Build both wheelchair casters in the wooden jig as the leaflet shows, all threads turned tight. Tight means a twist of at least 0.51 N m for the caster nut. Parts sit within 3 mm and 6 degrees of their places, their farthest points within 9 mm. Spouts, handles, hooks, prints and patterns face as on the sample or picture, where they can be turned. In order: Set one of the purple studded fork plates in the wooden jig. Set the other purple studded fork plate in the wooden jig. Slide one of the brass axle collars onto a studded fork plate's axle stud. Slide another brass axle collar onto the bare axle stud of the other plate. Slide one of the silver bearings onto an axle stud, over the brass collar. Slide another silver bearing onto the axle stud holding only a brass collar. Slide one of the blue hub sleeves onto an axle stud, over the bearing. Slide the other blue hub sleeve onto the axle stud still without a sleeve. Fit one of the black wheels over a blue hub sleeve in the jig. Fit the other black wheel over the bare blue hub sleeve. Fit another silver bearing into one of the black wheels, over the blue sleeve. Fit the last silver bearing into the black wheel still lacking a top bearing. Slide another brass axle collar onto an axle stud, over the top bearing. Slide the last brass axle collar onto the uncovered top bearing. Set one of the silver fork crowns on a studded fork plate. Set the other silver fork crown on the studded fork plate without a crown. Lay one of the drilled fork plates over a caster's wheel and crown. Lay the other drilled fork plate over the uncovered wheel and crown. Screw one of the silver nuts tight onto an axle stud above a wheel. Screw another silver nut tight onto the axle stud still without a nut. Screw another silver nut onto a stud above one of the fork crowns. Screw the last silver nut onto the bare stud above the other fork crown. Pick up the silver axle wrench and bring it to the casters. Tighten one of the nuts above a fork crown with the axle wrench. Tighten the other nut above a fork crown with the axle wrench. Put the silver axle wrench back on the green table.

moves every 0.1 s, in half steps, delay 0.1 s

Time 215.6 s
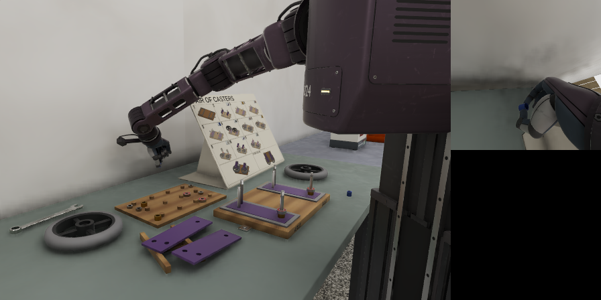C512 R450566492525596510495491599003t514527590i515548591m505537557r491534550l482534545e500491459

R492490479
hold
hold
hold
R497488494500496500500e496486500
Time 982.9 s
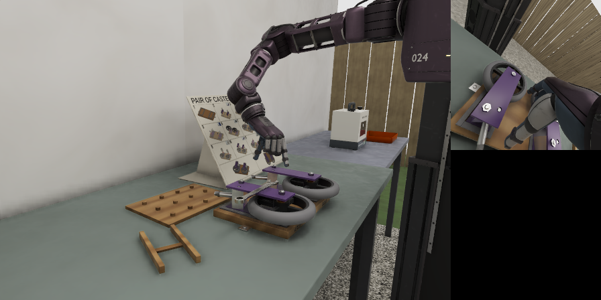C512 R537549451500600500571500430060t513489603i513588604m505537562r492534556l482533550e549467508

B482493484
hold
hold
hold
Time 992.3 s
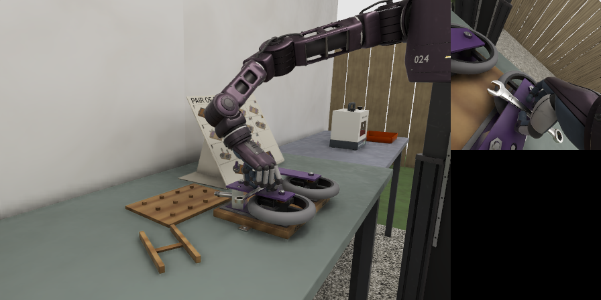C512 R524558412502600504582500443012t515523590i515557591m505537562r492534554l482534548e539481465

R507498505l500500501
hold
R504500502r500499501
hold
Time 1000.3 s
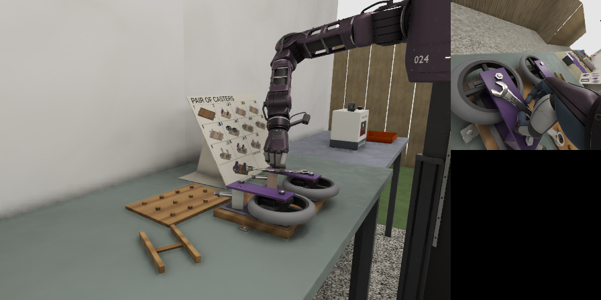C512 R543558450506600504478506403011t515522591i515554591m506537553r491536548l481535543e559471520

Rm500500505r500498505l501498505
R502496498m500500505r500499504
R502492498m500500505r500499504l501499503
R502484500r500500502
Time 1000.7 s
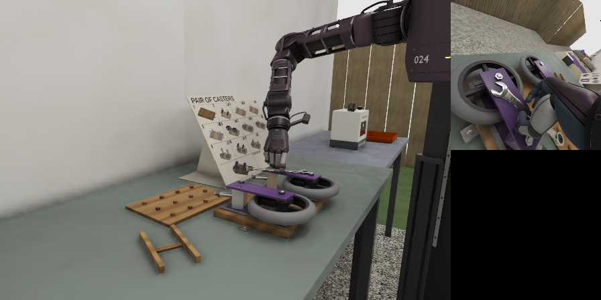C512 R543557450506600504478506403010t515523590i514556591m506537561r492534554l482533549e559470520

R502476500r500500501l500500501
R502468498r500500501l500500501
R502466498
R502476498
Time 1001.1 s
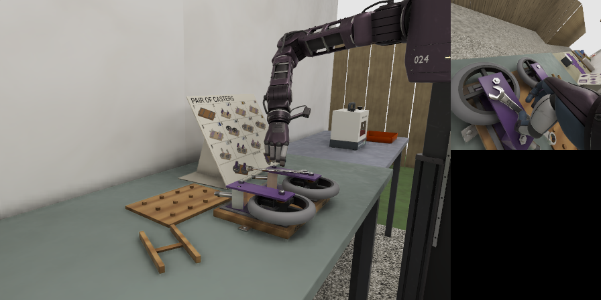C512 R543552450506600504478506403011t515523590i514556591m506537562r492534555l482532550e562468522

R502488498
hold
hold
R500500498500494500500
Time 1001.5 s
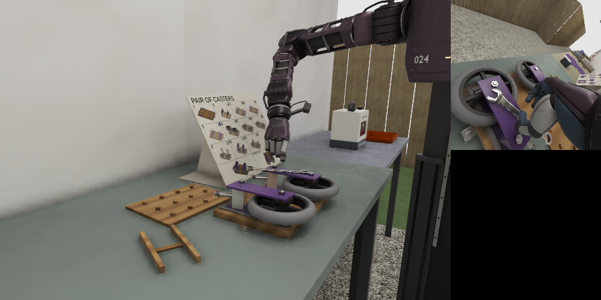C512 R543550450506600504478506403011t515523590i514556591m506537562r492534556l482532550e562468523

R500500500500488500500
R500502502500478500500
R500502504500470502500
R499502506500466502500
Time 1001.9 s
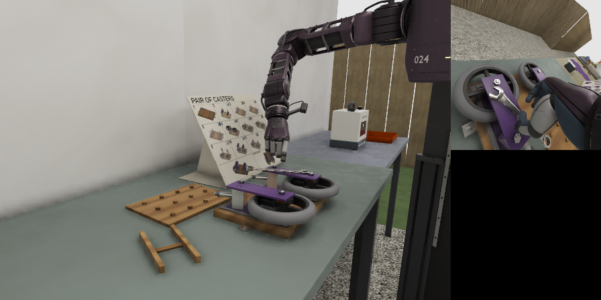C512 R543550451506600505489505401011t515523590i514556591m506537562r492534556l482532550e561467522

R499502506498464500500
R501502506498462500500
R498500504498460502500
R498500504498460502500
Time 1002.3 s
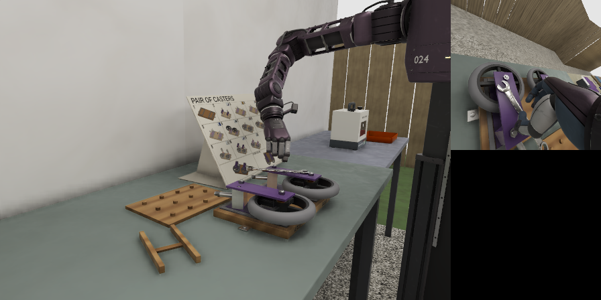C512 R542551453503600505519504402011t515523590i514556591m506537562r492534556l482532550e559468520

R501502506498462500500
R499502506498462500500
R499502506498462500500e484500483
R499502506498460502500
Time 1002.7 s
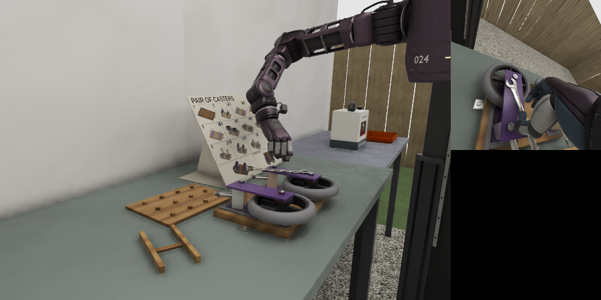C512 R542551454502600504542503409011t515523590i514556591m506537562r492534556l482532550e558469518

R499500506500460502500
R499502506500462500500
R499502506498462500500
R499502508498462500500
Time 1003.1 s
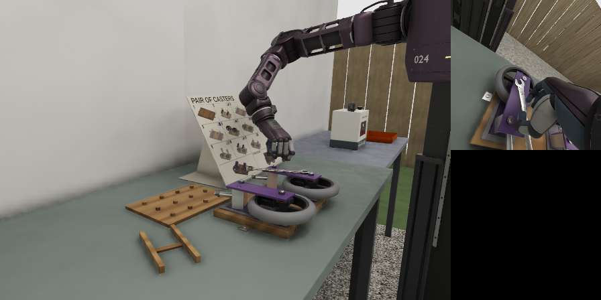C512 R541552456500600503565502424011t515523590i514556591m506537562r492534556l482532550e555470515

R499502508500462500500
R499500506500462500500
R499500506498462500500
R499502506498462500500
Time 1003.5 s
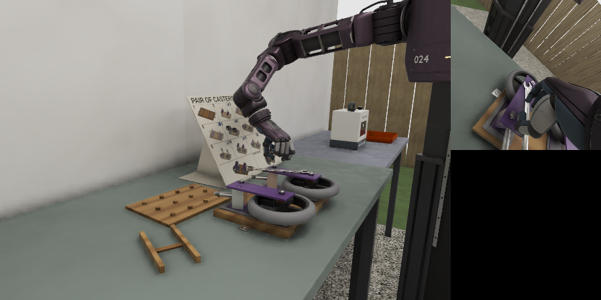C512 R540552457500600502584501445011t515523590i514556591m506537562r492534556l482532550e552471511

R499502506500462500500e484500477
R499502506500462500500
R499502506500464498500
R499506506500472498500
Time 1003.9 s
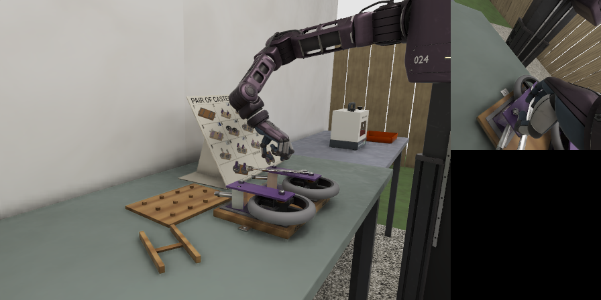C512 R540553459500600501596500473011t515523590i514556591m506537562r492534556l482532550e548472506

R498512504500478500500
R502516502
R502518500500494500500
R502516498
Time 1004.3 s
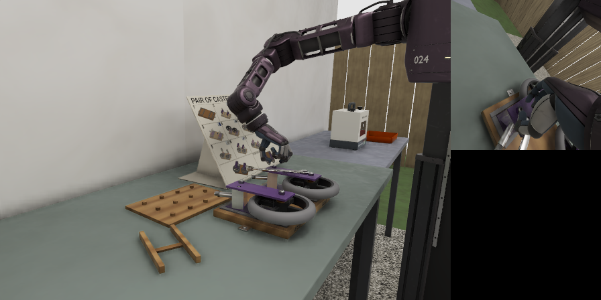C512 R540555460500600500598500483011t515523590i514556591m506537562r492534556l482532550e547473504

R502512498
hold
hold
hold
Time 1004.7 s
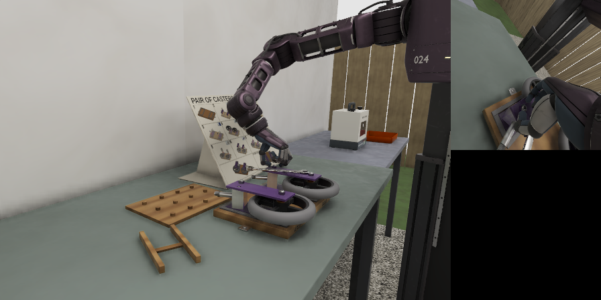C512 R539558460501600500599500483011t515523590i514556591m506537562r492534556l482532550e547475502

Rt500505500i501496500
R502498500498500502500
R502500500i501496500
Rt500499500i500496500
Rt500497500i500496501
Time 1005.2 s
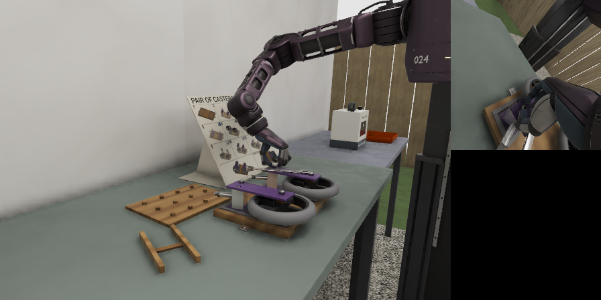C512 R539558460500600499599500483005t515527590i515551591m506537562r492534556l482532550e547475503

Ri500496501
Ri501495500
R502500500500508500500i501495500
R502500498500542500500t500501500i500499499e514494525
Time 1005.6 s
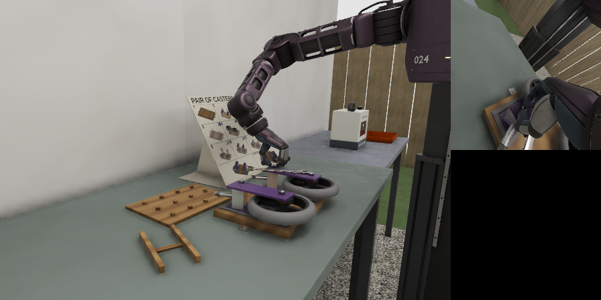C512 R540558460500600499598500482005t515524591i516547592m506537562r492534556l482532550e548475503

R500500498500582500500t500504499i500497498m500500499r500500499l500500499
R498500500500602500500t501507497i501495496m500500497r500500497l501500498
R498500500500606500500t501507497i501494496e546486564
R498500500500606500500m500500497l501500498
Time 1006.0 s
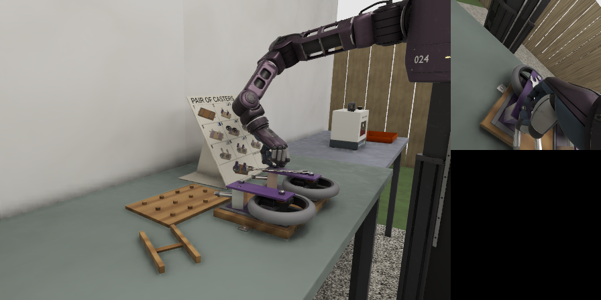C512 R539558460499600500568501426004t513526590i516548592m506537560r492534553l482532548e555473514

R498500500500608500500t502505498m500500497r500500498l501500498
R500500504498600500500r500500498
R502502504498592500500m500500497r500500498l500500498
R502502504500574500500
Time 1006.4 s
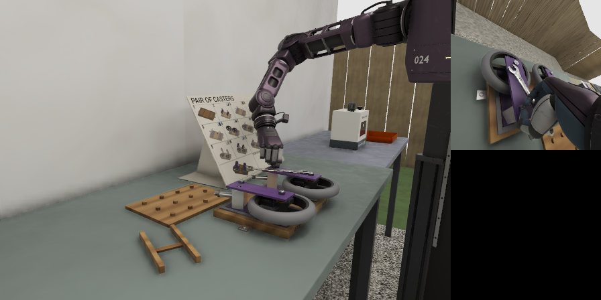C512 R538558460499600500511500401003t513526590i515548591m506537557r492534552l483532547e562471522

R502502502500558500500m500500497r500500498l500500498
R502502502498546500500
R504502500498542500500
R506502499500540498500t503505498i501493497m500501498r500501498l500501499
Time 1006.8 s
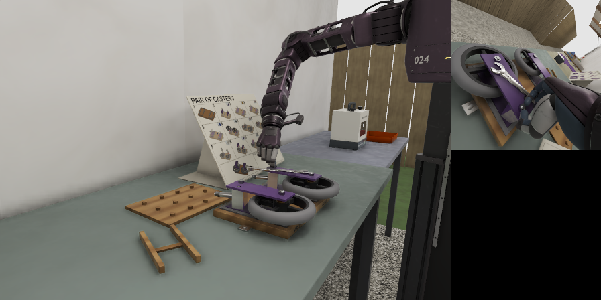C512 R538558461499600500471500404003t513526590i515548591m506537554r492534550l482533545e566468526

R506502497500538500500
R504502500500538500500
R504502500500540500500
R504502500500548500500
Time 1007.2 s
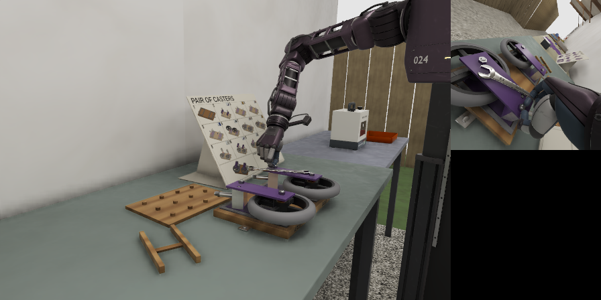C512 R538558461500600500447500415003t512526590i516547591m506538553r492534548l482533544e569471528

R504500498500556500500
R506500497500570500500
R506502497500582502500
R506500497500566502500
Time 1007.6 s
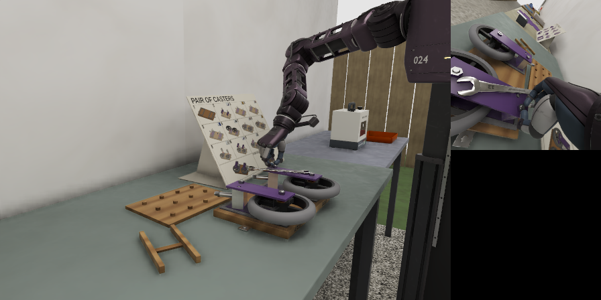C512 R538557461500600500416500446003t513526590i516547591m506538552r492534548l482533544e570474528

hold
R504502496500508500500
Rt504506497r500501499l500501499
hold
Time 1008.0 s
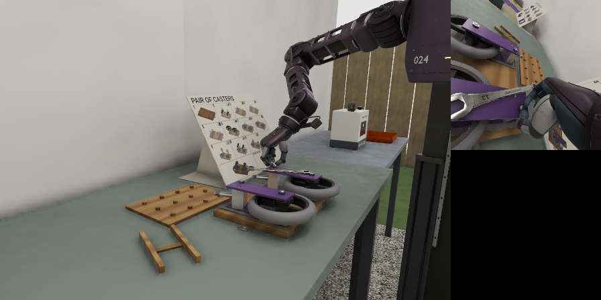C512 R538557462500600500406499466003t513526591i515547591m506538552r492534548l482534544e569477526

Rt503504498i501496498
R502500496t501501500i500499500r500499500l500499501
Rt500498500i500501500r500499501l500499501
Rt500496500i500504500
R502500496500488500500t500493500i499509500m500500501r500500501l500500501
R502500496500454500500t501496500i499509500m500499505r500500503
